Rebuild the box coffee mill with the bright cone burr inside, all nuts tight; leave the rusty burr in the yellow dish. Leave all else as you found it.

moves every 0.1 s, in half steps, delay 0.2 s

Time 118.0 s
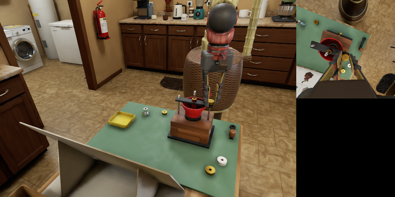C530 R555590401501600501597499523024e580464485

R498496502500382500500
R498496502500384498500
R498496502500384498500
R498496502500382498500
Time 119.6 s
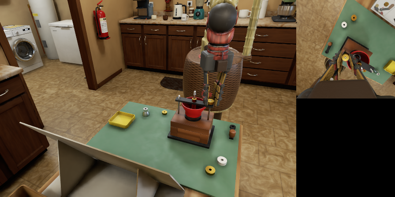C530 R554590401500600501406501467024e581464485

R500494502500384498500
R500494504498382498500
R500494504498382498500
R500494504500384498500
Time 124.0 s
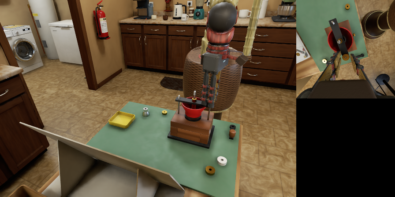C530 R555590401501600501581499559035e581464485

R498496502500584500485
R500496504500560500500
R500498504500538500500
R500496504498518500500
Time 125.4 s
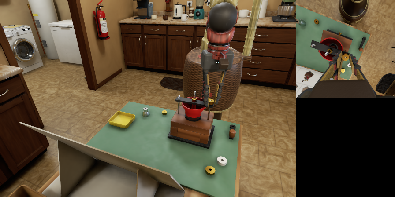C530 R555590401500600500597500524024e581464485

R498496504500384500500
R498496502500384498500
R498496502500382498500
R500496502500382500500
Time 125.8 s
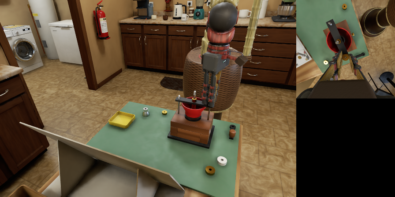C530 R555590401500600500556500583024e581464486

R500496502500384500500
R500496502500384500500
R500496502500384498500
R500496502500382498500
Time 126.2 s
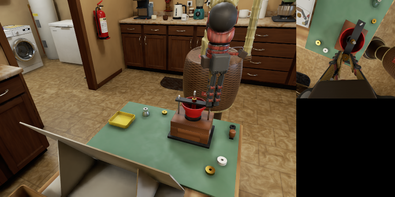C530 R555590401500600500477500597024e581464486

R500496502500382498500
R500496502500384500500
R500496502500384500500
R500496502500384498500
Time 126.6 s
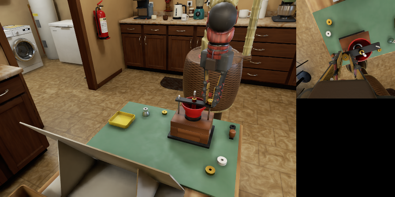C530 R554590401500600500412500548024e581464486

R500496502500382498500
R500496502500382498500
R502496502500384498500
R502496502500384498500
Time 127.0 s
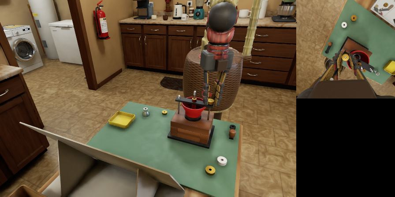C530 R554590401500600500406500467024e581464486

R502496504500384498500
R500496504500382498500
R500496504500382498500
R500496504500384498500
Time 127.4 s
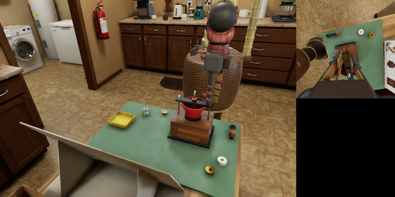C530 R554590401500600500461500408024e581464486

R500496504500384500500
R500496504500386500500
R500496504500398500500
R500496504500416498510
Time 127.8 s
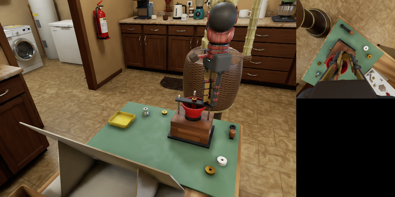C530 R554590401500600500542500409024e581464486

R500496504500440498500
R500496504500462500500
R500496504500482500500
R500496504500494500500
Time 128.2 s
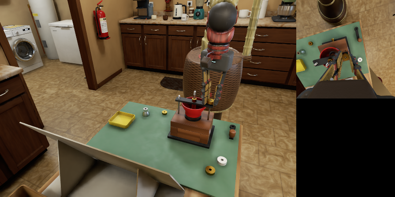C530 R555590401500600500583500444024e581464486

hold
hold
hold
R498496502
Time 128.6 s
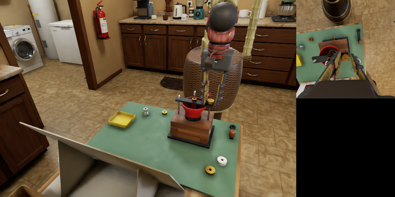C530 R555590401500600500586500448034e581464486

hold
hold
hold
R498496504500546500500
R498496504500592500500
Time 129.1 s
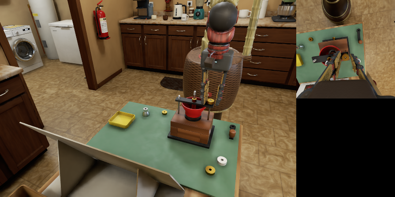C530 R555589401500600500585500448034e581464486

R498496502500616500500
R500498502500616500500
R500498502500616500500
R500496504500616500500
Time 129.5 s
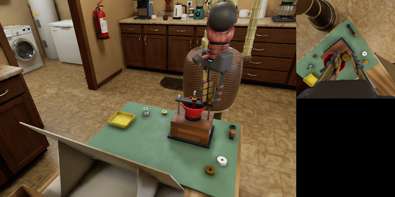C530 R555589401501600500529500404034e581464486

R498496504500618502500
R498496504500618502500
R500498502500616500500
R500496502500616500500
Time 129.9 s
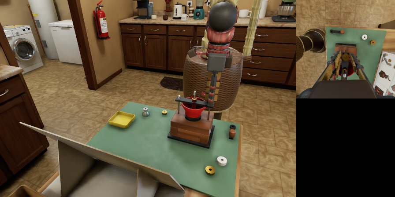C530 R555589401500600500440500420034e581464486

R498498502500616500500
R498496502500618500500
R498496504500618500500
R498496504500616502500
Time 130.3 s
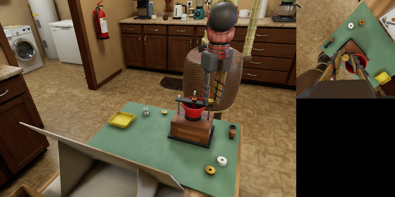C530 R555590401500600500402501481034e581464486

R500498504500616502500
R500498502500616500500
R500496502500616500500
R498496504500618500500
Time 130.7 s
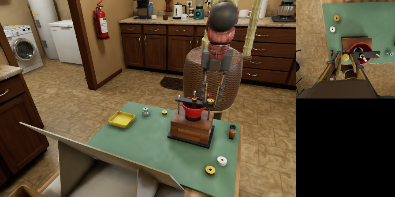C530 R555590401500600501420500560034e581464486

R498496504498618500500
R498496504498616500500
R500496504500616500500
R500498502500616500500
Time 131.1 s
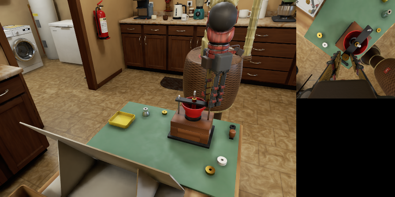C530 R554589401500600500490500600034e581464486

R500498502500616500500
R498498502500618500500
R498496504500618500500
R498496504500614502500
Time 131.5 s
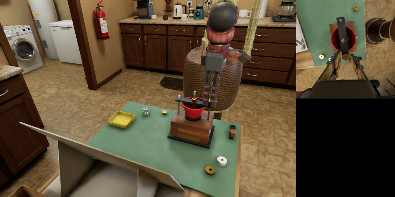C530 R555590401501600500575499566034e581464486

R500496504500600502500
R500496502500584500486
R500496502500560500500
R498498502500538500500
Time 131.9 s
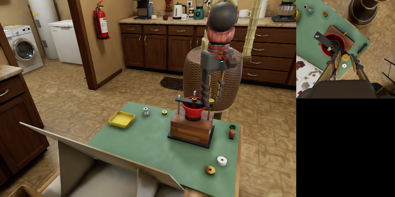C530 R555589401500600501600500505034e581464486

R498498504500518500500
hold
hold
hold
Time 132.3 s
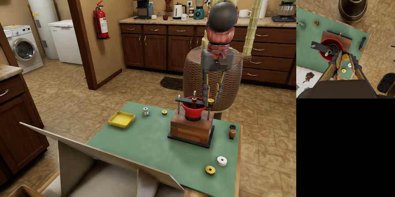C530 R555590401500600501600500493025e581464486

hold
R498496502500500500494
Re498498488
hold
hold
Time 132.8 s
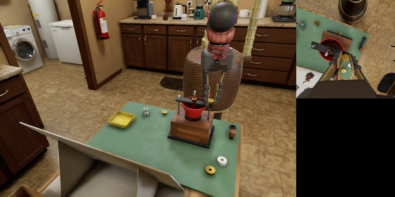C530 R555590401500600501600500493024e581464485

hold
R498496502498454500500
R498496502498408500500
R498496502500384500500
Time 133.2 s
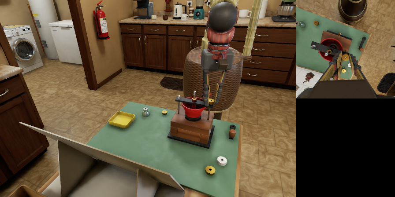C530 R555590401500600501600500504024e581464485

R498496502500382498500
R498496502500382498500
R498496502500382498500
R498496502500382498500
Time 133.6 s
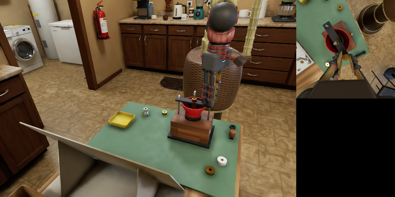C530 R555590401500600501565499576024e581464485

R498496502500384498500
R498496502500384498500
R500496502500382500500
R500496502500382500500
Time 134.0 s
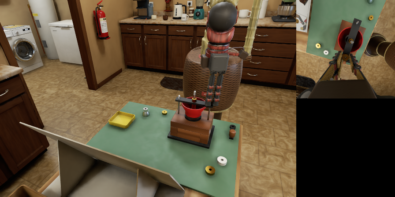C530 R554590401500600501488499599024e581464485

R500496502500382498500
R500496502500384498500
R500496502500384498500
R500496502500384498500
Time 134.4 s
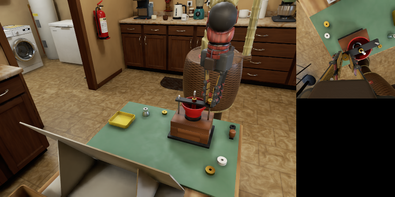C530 R554589401500600501418500557024e581464485

R500496502500382498500
R500496502500382498500
R500494504500382498500
R500494504500384498500
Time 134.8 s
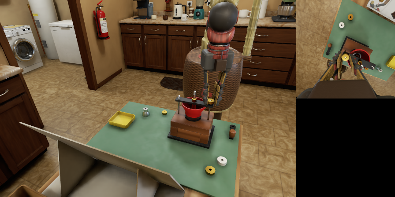C530 R554589401500600501403500477024e581464485

R500494504500384498500
R500494504500384498500
R500494504500382498500
R500494504502382498500
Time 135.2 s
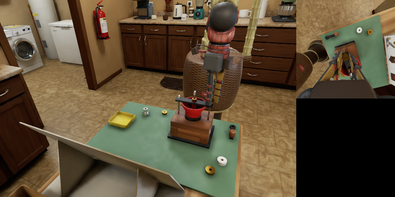C530 R554589401500600500451500413024e581464486

R500494504502384498500
R498494504502384498500
R498494504500386498500
R498494504500398500500
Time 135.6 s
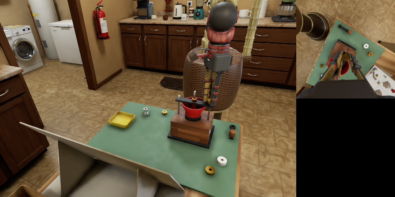C530 R555589401500600500532500405024e581464486

R498494504500416500510
R498494504500440500500
R498494504500462500500
R498496504500480500500
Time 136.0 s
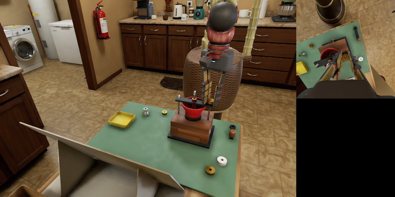C530 R555589401500600501581500441024e581464486

hold
R500498502
hold
hold
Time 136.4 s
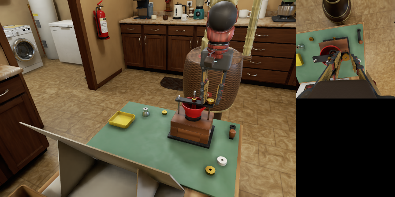C530 R554589401500600501586500448034e581464486

hold
hold
R498496504500546500500
R498496502500594500500
R498496502500616500500
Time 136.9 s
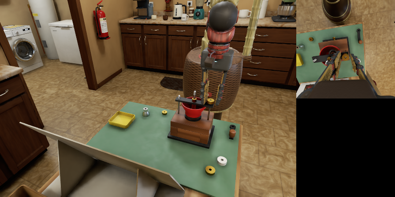C530 R555589401500600501584500446034e581464486

R498498502500616502500
R498498504500616502500
R500496504500618502500
R500496504498618500500
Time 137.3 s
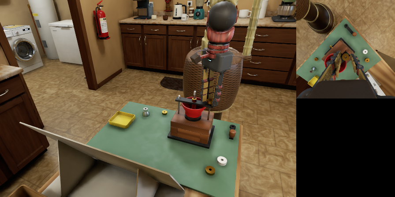C530 R554589401500600501519501402034e581464485

R500496502498616500500
R498496502500616500500
R498496502502618500500
R498498502500618500500
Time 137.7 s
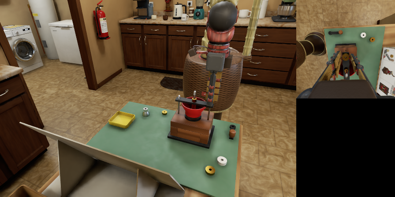C530 R555589401500600500432500427034e581464486

R500498504500616502500
R500496504500616502500
R500496504500616500500
R498496502500616500500
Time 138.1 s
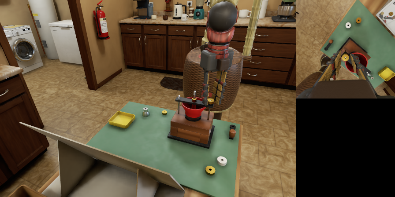C530 R555589401500600501400500491034e581464486

R498498504500618500500
R498496502500618502500
R500496504500616502500
R500496502500616500500
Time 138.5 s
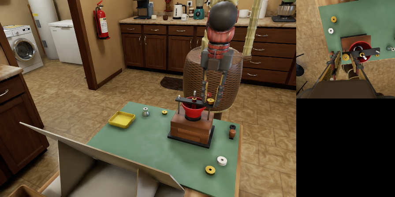C530 R554589401500600501427500568034e581464486

R500498504498616500500
R498498504498618500500
R498496504500618500500
R498496502500616500500
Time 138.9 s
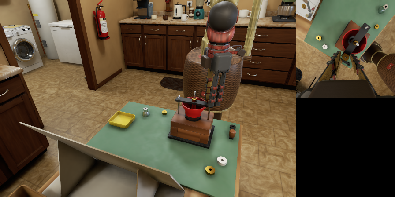C530 R555589401500600501501499600034e581464486

R498496502500616502500
R500498504500616502500
R500496504500614500500
R500496502500602500500
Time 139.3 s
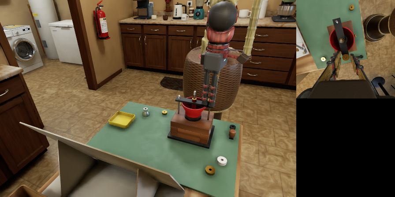C530 R554589401500600501575499566034e581464486

R498496502500584500485
R498498502500560500500
R498498502500538500500
R500496504500518500500
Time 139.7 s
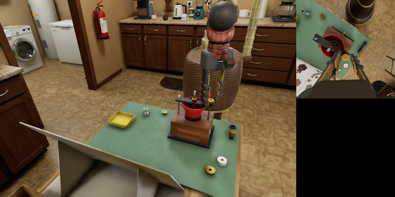C530 R554589401501600501600499505034e581464486

R500496504
hold
hold
hold
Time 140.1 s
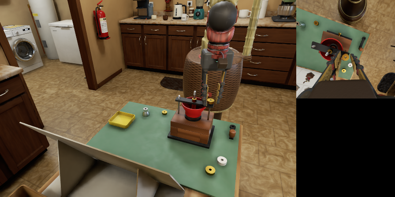C530 R555589401501600501600499493032e581464486

Re498496488
hold
hold
R498496502498500500493
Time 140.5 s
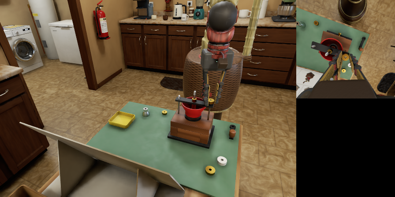C530 R555589401501600501600499493024e581464485

R498496502498500500504
hold
R498496502500494500500
R498496502500456500500
